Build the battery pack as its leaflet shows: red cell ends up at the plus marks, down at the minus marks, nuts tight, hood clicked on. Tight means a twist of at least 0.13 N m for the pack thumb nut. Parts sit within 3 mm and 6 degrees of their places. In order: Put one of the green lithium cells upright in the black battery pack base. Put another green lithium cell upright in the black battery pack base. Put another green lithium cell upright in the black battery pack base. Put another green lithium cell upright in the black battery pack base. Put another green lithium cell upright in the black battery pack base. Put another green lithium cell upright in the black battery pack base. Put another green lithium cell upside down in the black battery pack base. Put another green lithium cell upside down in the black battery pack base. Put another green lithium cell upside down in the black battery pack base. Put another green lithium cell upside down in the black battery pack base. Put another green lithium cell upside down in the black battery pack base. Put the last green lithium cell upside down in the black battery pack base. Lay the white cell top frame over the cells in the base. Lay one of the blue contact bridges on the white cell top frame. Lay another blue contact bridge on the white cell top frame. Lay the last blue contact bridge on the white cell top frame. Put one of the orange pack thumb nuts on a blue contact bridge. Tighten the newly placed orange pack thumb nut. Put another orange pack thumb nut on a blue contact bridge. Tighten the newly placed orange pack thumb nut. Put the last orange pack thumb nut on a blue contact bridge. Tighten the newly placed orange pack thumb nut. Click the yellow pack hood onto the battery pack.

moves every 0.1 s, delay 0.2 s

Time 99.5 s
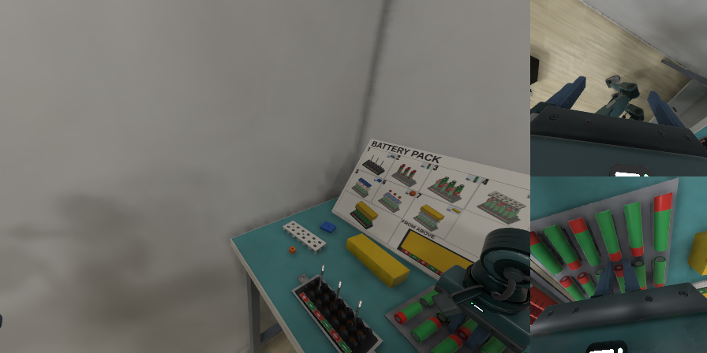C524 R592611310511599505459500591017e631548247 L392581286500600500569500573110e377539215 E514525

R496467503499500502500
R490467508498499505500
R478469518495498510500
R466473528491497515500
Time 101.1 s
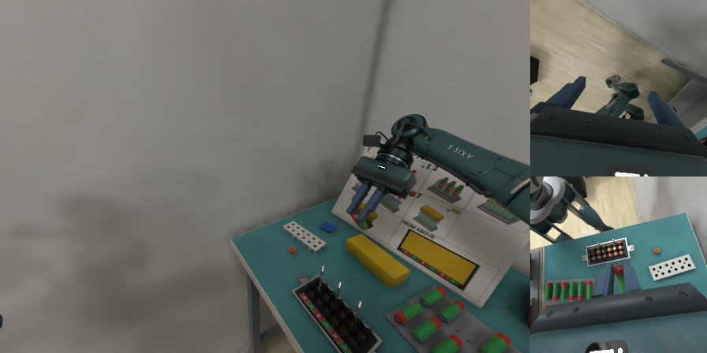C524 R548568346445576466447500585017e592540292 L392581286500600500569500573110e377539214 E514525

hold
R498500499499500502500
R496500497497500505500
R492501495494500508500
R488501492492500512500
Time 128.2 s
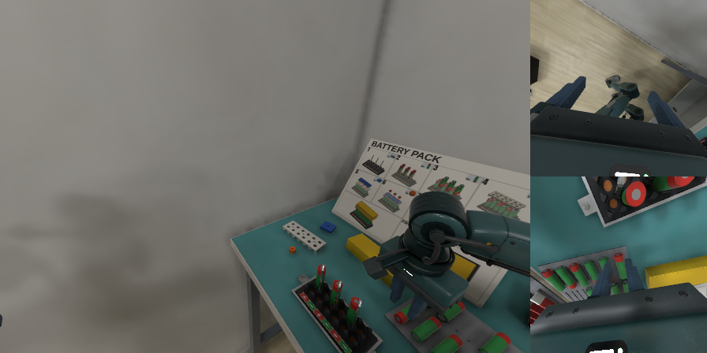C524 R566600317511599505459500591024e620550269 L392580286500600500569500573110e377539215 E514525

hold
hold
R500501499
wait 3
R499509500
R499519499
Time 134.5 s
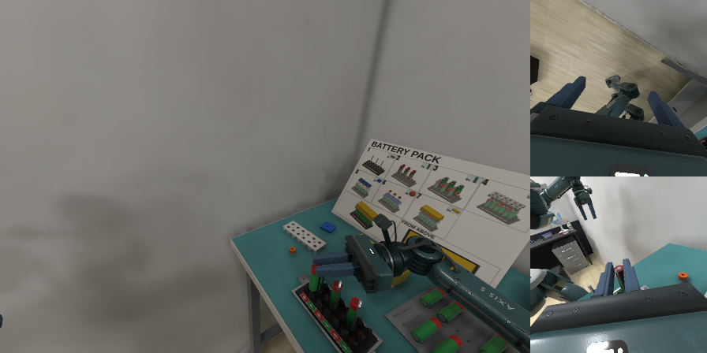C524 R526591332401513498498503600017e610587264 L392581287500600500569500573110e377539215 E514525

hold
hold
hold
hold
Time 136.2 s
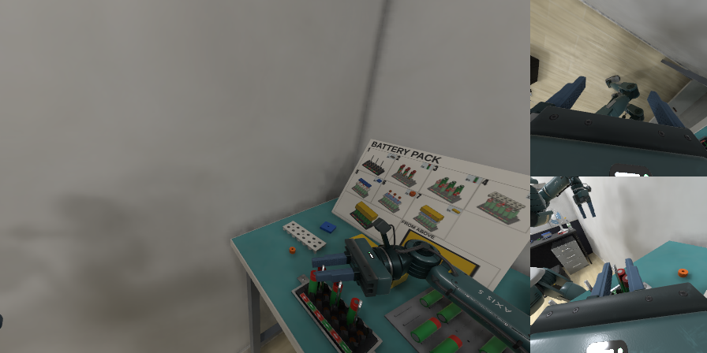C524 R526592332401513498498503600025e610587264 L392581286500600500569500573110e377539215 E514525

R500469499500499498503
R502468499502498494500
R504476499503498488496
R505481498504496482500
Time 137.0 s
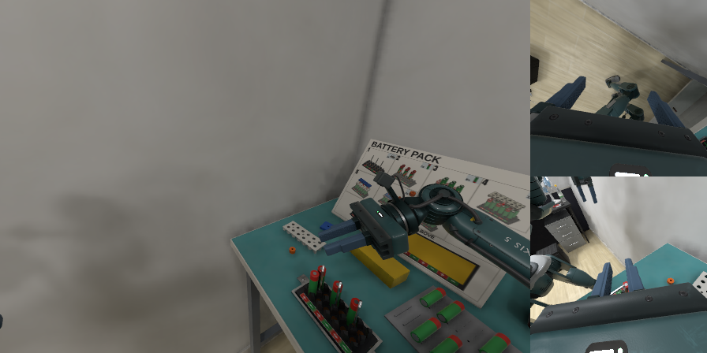C524 R528573331410543493491497600024e614571271 L392581286500600500569500573110e377539215 E514525

R518491496507494473500
R523497495506495474500
R525501494506495475500e499471502
R524503494505495477500e499475501
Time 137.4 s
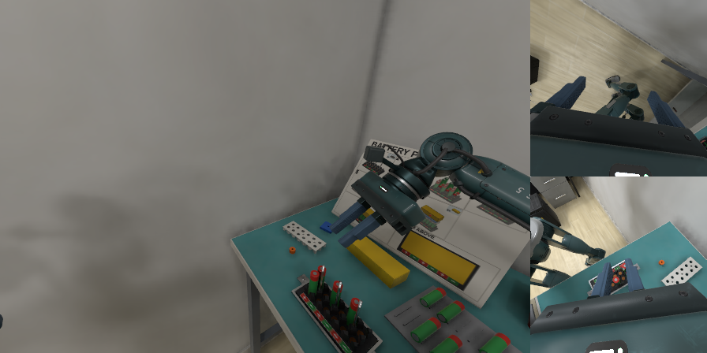C524 R535568329434575492480493598024e613554277 L392581286500600500569500573110e377539215 E514525

R523502496505496480500
R520502496504496483500
R516501496503497486500
R511501498502498490500
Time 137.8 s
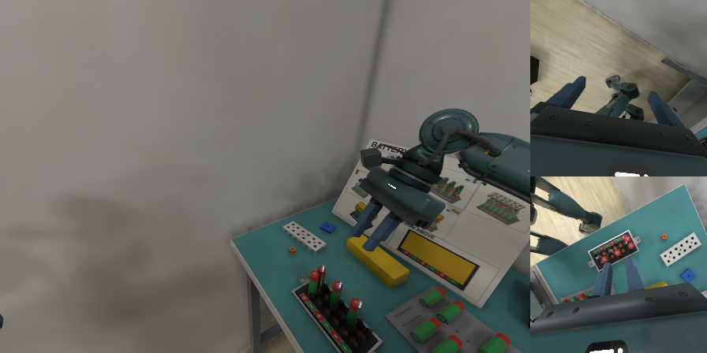C524 R545569327462592495471493596024e613544277 L392581286500600500569500573110e377539215 E514525

R505501499
R501500500
hold
hold
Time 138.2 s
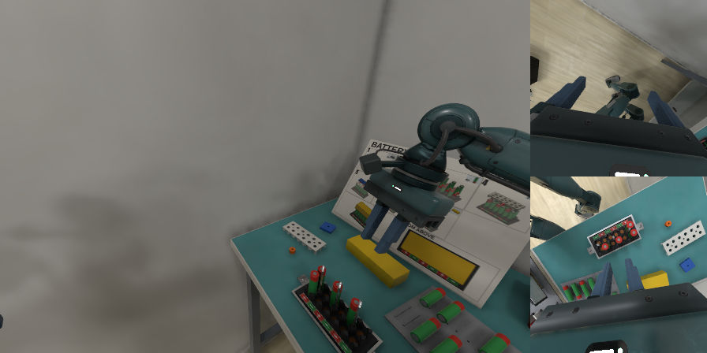C524 R549569326473596497468494595024e613541277 L392581286500600500569500573110e377539215 E514525

hold
hold
R499501500
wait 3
B498498500
B492493500
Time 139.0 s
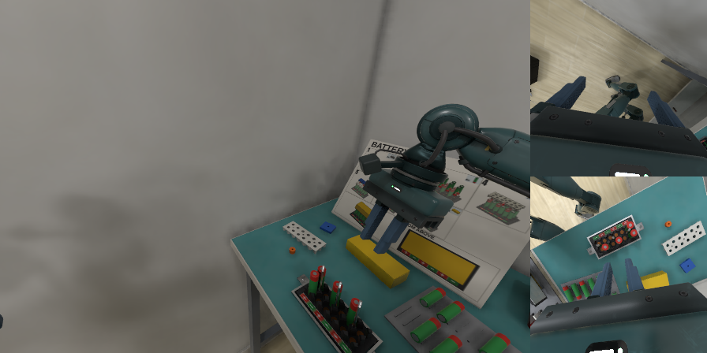C524 R549570326473596497468494595024e613541277 L392581286500600500569500573110e377539215 E514525

B484485500
B477478500
B472472500
B468469501
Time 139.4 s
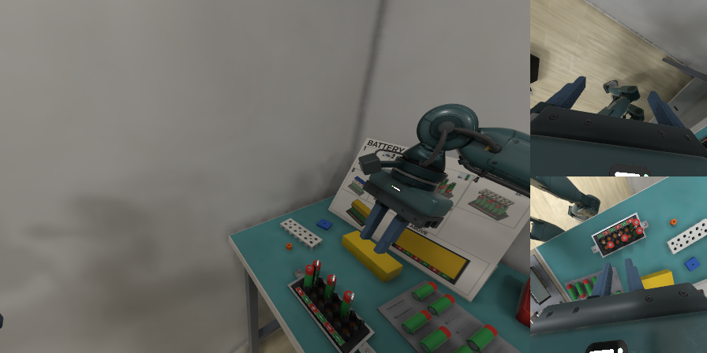C524 R549570326473596496468494595024e613541277 L392581286500600500569500573110e377539214 E514525

B467468501
B469469500
B473472500
B478478500
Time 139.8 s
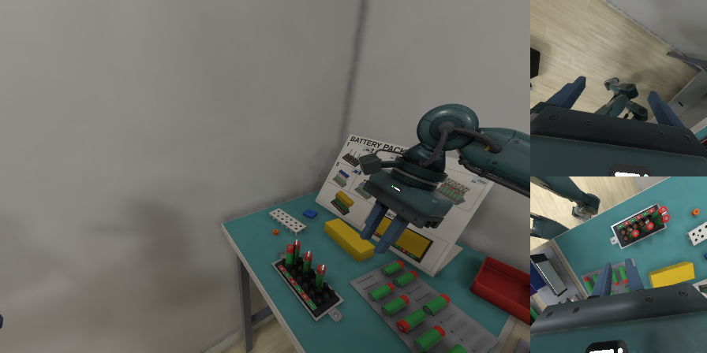C524 R549570326473596497468494595024e611541279 L392581287500600500569500573110e376539217 E514525

B484485501
R499500501 B492493500
hold
hold
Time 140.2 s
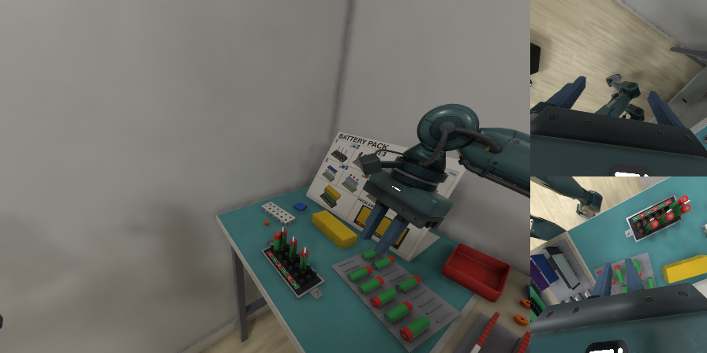C524 R549569326473596497468494595024e613541277 L392581287500600500569500573110e377539215 E514525

hold
hold
hold
hold
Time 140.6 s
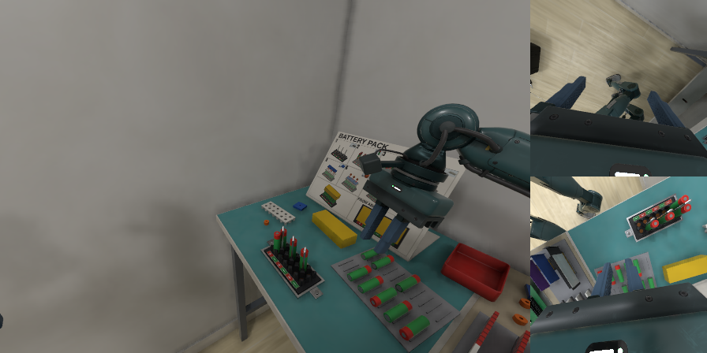C524 R549570326473596497468494595024e613541277 L392581287500600500569500573110e377539215 E514525

R502507500501499497500
R505517499501499494500
R510534499502498488500
R514548499504496483500
R515555499505495481500
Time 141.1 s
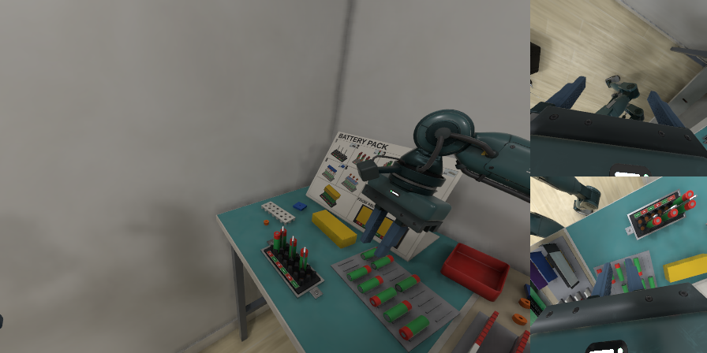C524 R550575326479598497467495594024e613543277 L392581286500600500569500573110e377539215 E514525

R516553498505496481500
R512538499504497486500
R506522499502498492500
R502510500501499496500
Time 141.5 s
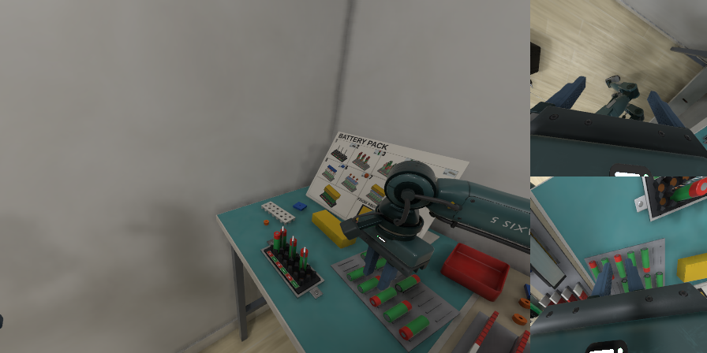C524 R557597325506600504460499592024e612548278 L392581286500600500569500573110e377539214 E514525

R501503500
hold
hold
hold
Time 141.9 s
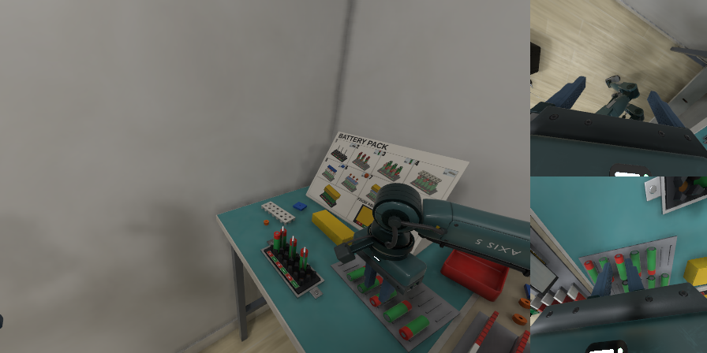C524 R558601325511599505459500591024e612549278 L392581286500600500569500573110e377539215 E514525

hold
hold
R500500501
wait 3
R501509500
R501518501499501500500
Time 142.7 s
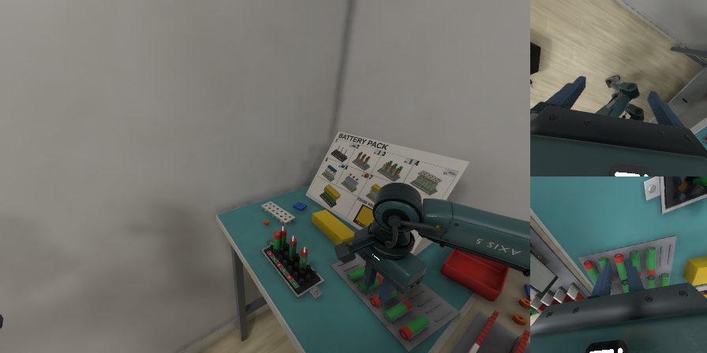C524 R558601326511599505459500591024e612549278 L392581286500600500569500573110e377539215 E514525

R501521500
R500518500
R500514500
R500510500
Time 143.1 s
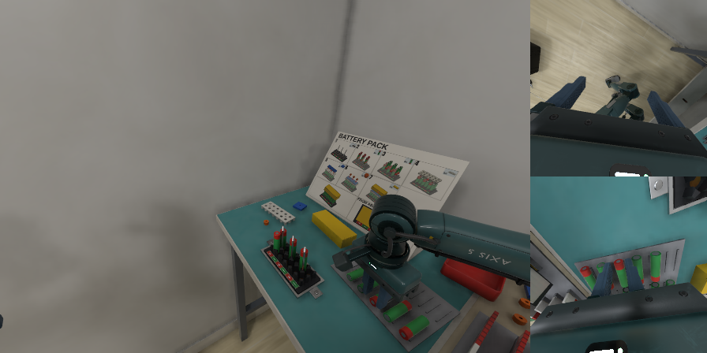C524 R558609326511599504459501591024e612552278 L392581286500600500569500573110e377539214 E514525

R500505500
hold
hold
R500500500500500500485
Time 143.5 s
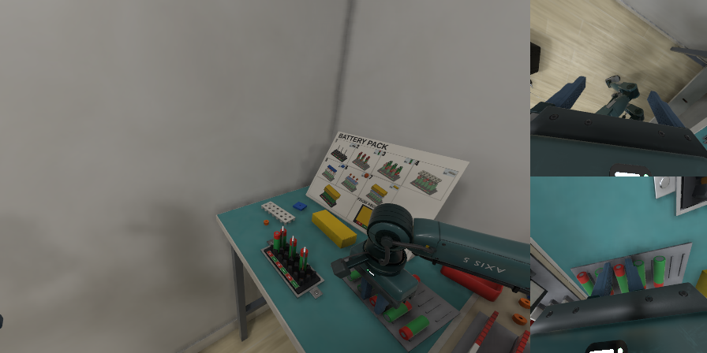C524 R558611326511599504459501591024e612554278 L392581286500600500569500573110e377539215 E514525

hold
hold
hold
hold
hold
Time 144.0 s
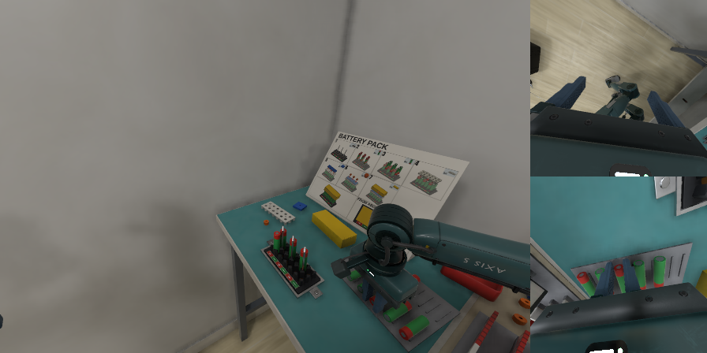C524 R558611326511599504459501591017e612554278 L392581286500600500569500573110e377539215 E514525

R500487500
R499475501
R498468503500500502500
R495468506499501505500
R489470514498504511500
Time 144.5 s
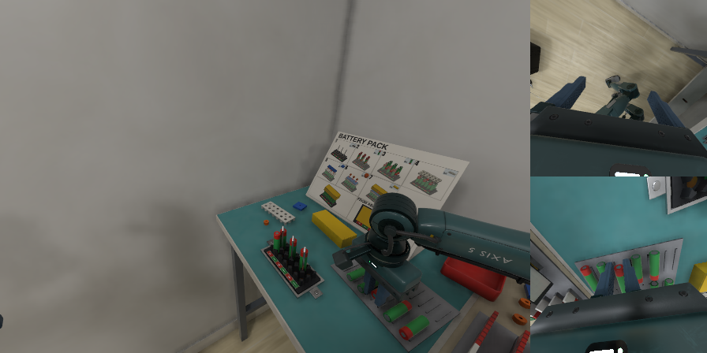C524 R558604326511599504459500591017e612551278 L392581287500600500569500573110e377539215 E514525

R482474522496508517500
R477473528495510522500
R475471531495511525500
R474469533495512527500
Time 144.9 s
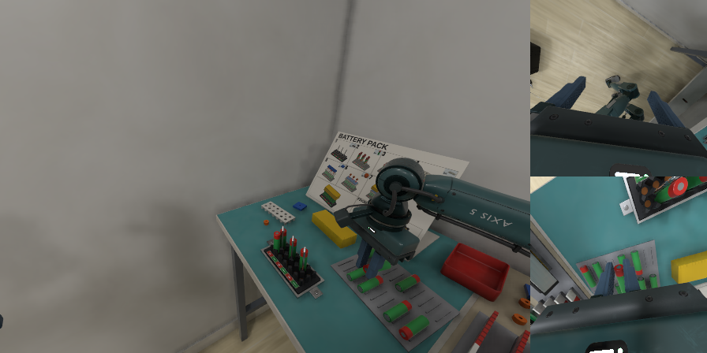C524 R552592333491600500467497595017e610548280 L392581286500600500569500573110e377539215 E514525

R474468534494513526500
R476469533494512525500
R478471530495511523500
R485479521497508517500
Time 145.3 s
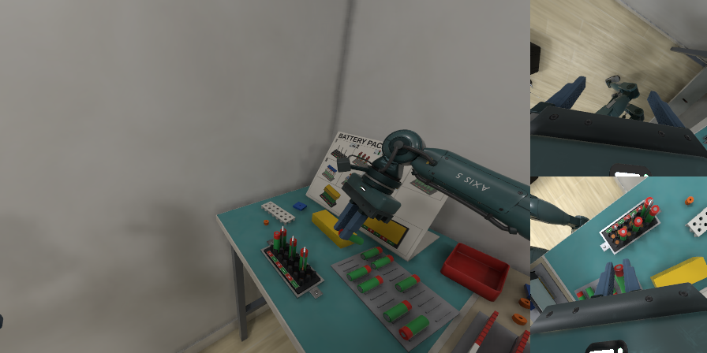C524 R540577349450586496489498599017e601549288 L392581286500600500569500573110e377539214 E514525

R491488512499505509500
R496495505500502504500
hold
hold
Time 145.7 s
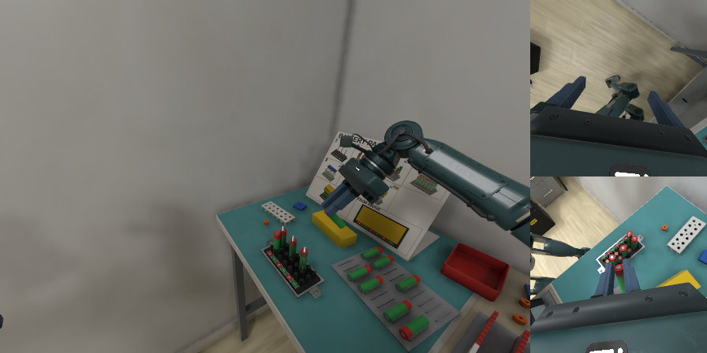C524 R535570355436577498497500600017e597550290 L392581286500600500569500573110e377539214 E514525

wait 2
R497500500500500502500
R494500500499500505500
R489501500499500510500
R485501500500500514500
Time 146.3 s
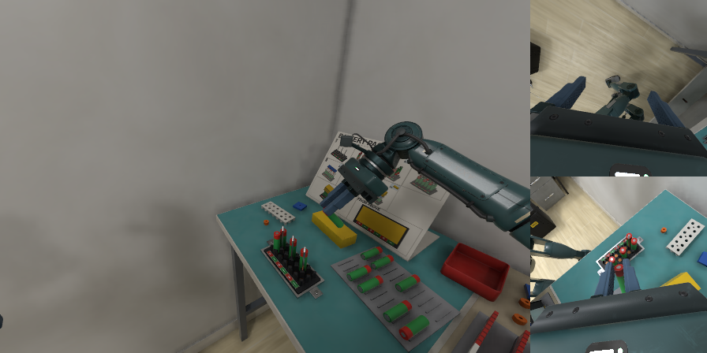C524 R534571356433574498497500600017e597551290 L392581286500600500569500573110e377539215 E514525

R482500499500500517500
R481500499499500518500
R480500499499500518500e498522497
R480500500500500518500e498521496
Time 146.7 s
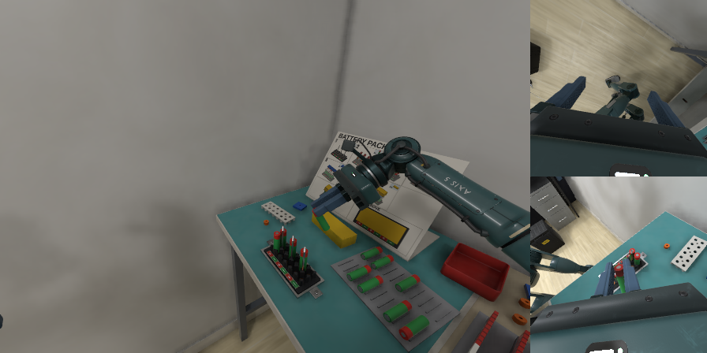C524 R527571355420559498497500600017e597557289 L392581286500600500569500573110e377539215 E514525

R481499500500501518500
R482499499499501518500
R483499499499500518500
R485500500499500517500
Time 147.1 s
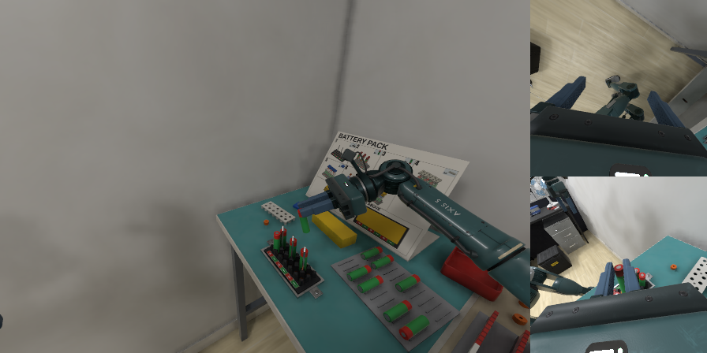C524 R519571355407536498498500600017e596566288 L392581286500600500569500573110e377539214 E514525

R488500500500500513500
R492501500500500508500
R495506499500500504500
R499514500
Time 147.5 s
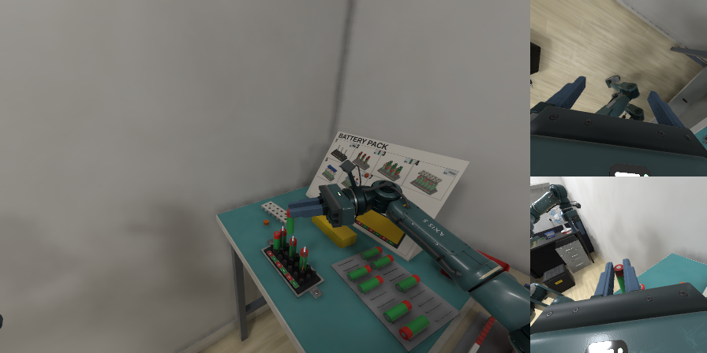C524 R513570355401515498498501600017e592576287 L392581286500600500569500573110e377539214 E514525

R500526500
R500536500
R500536500
R500528499
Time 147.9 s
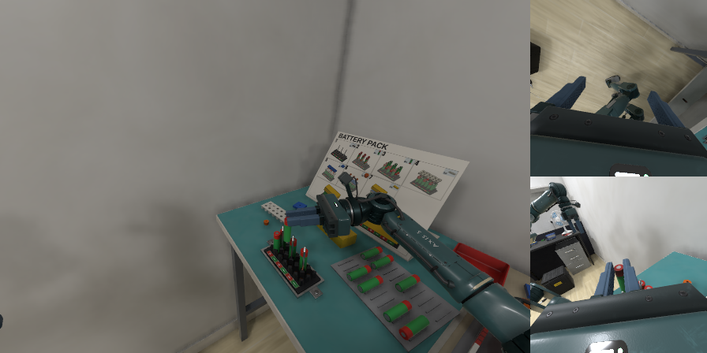C524 R512581355401513498498501600017e590582285 L392581286500600500569500573110e377539215 E514525

R500519499
R500514500
R500511501
R500510500
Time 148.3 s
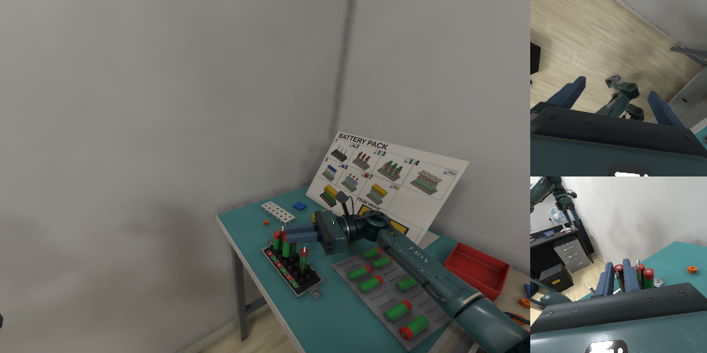C524 R512590354401513498498501600017e588585284 L392581286500600500569500573110e377539215 E514525

R500507500
R500505500
hold
hold
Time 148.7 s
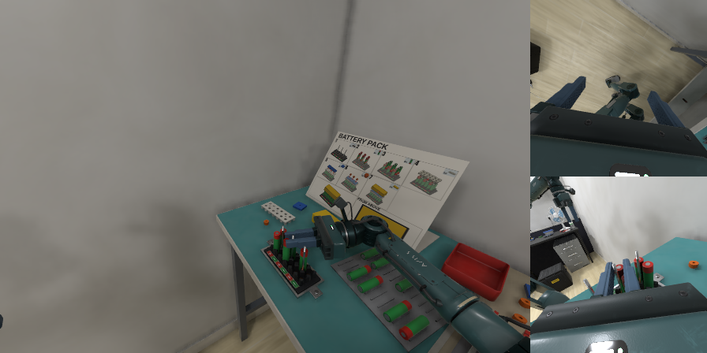C524 R512593355401513498498501600017e587587284 L392581286500600500569500573110e377539215 E514525

R500501500500500500515
R500501500500500500508
hold
hold
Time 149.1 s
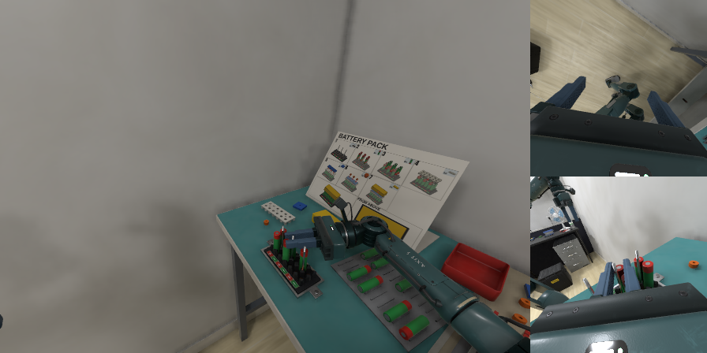C524 R512593355401512498498500600022e587587284 L392581287500600500569500573110e377539215 E514525

R500500500
R500493500
R501482500499500499500
R501469500498500499503
R502461499496500498500
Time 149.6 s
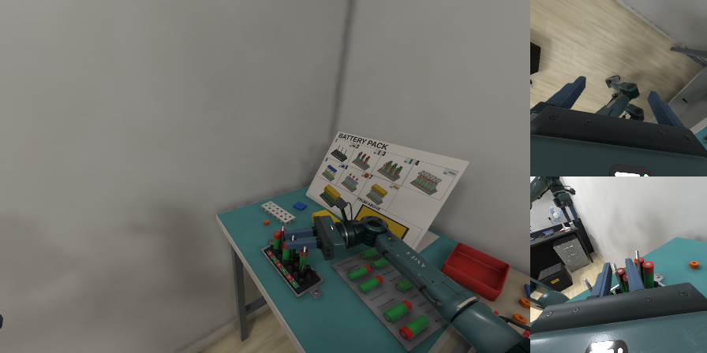C524 R512591354401513498498501600025e588585284 L392581286500600500569500573110e377539214 E514525

R504459499491501494496
R507460498485502490500
R509458497480503488500
R510455496477503486500
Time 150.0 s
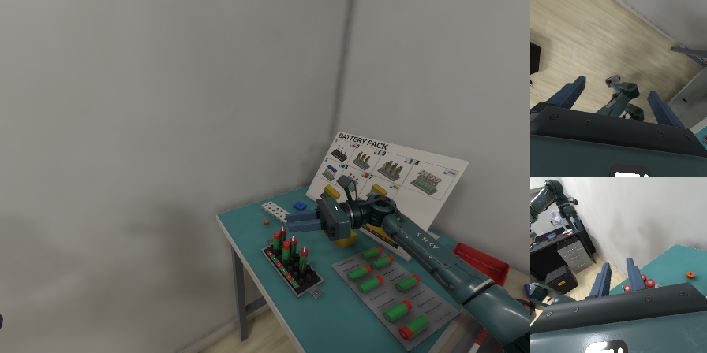C524 R514575354402519497499511599024e593575287 L392581286500600500569500573110e377539215 E514525

R511452496475505485500
R512452496475507484500
R512454496477509484500
R512455496477511484500
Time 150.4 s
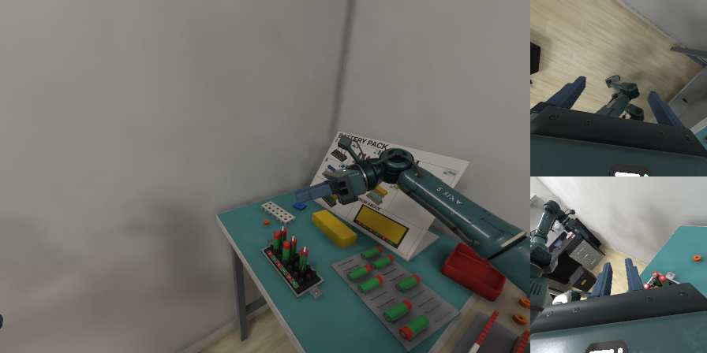C524 R518556353408538493511543590024e596555291 L392581286500600500569500573110e377539215 E514525

R517461496478512484500
R524469494478512484500
R534482491479514485500
R543494489481516485500
